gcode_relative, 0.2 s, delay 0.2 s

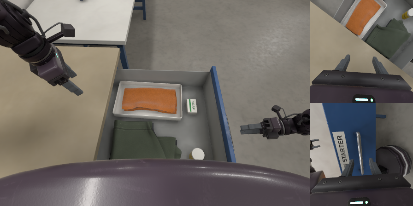R 343 -395 98, 5 91 -42, -2 -42 -91, 46. L 411 254 353, 9 -15 -98, -88 -48 0, 69. Base. Head 0 60. Camera 121 -1 730, 50 0 -87, 0 -100 0

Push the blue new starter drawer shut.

T1 G91 G1 X0.4 Y15.5 Z-6.4 A0.1 B0.2 C0.1 S38.8
